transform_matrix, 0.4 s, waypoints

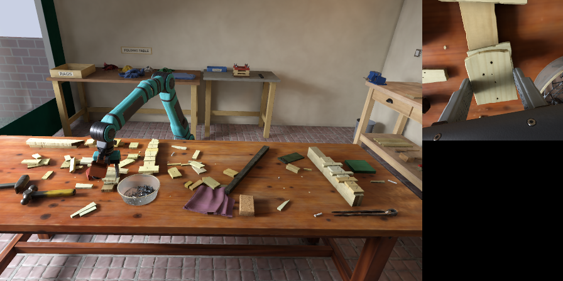R 843 -274 836, 0 0 -100, -17 99 0, 57. Base. Camera 1891 183 1543, -90 1 -44, 0 100 4
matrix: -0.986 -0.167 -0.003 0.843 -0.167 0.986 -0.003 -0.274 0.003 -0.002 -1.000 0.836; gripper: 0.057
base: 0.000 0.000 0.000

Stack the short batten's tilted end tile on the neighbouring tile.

matrix: -0.986 -0.167 -0.004 0.827 -0.167 0.986 -0.003 -0.276 0.004 -0.002 -1.000 0.812; gripper: 0.047
